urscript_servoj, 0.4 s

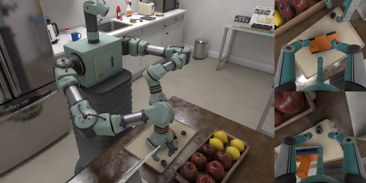R joints 77 24 -70 77 -145 119 -22, 596 -136 76, 4 7 -100, -86 -51 -7, 50, tips 0 -33 147, 28 16 147, -29 16 147. L joints 90 21 -91 116 -149 96 -25, 507 -7 122, 45 -19 -87, -12 -98 16, 64, tips 0 40 147, 34 -19 146, -36 -21 147. Torso joints 430. Base. Camera 910 -664 798, -55 63 -55, 76 65 -1
servoj([1.3371, 0.4191, -1.2232, 1.3380, -2.5329, 2.0703, -0.3852]) # right
rq_move(165) # right
set_thumb([0.000, -0.033, 0.147]) # right
set_index([0.028, 0.016, 0.147]) # right
set_middle([-0.029, 0.016, 0.147]) # right
servoj([1.5645, 0.3645, -1.5968, 2.0332, -2.5951, 1.6798, -0.4417]) # left
rq_move(140) # left
set_thumb([0.000, 0.040, 0.147]) # left
set_index([0.034, -0.019, 0.146]) # left
set_middle([-0.036, -0.021, 0.147]) # left
set_torso([0.430])
set_base([0.000, 0.000, 0.0000])

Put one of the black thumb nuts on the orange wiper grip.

servoj([1.3713, 0.3368, -1.3206, 1.1744, -2.4881, 2.0312, -0.3400]) # right
set_thumb([0.000, -0.033, 0.146]) # right
set_middle([-0.029, 0.017, 0.146]) # right
servoj([1.3911, 0.5147, -1.3576, 1.8867, -2.2318, 1.4827, -0.5889]) # left
set_index([0.035, -0.020, 0.147]) # left
set_middle([-0.034, -0.020, 0.147]) # left
set_torso([0.429])
set_base([0.000, 0.000, 0.0001])
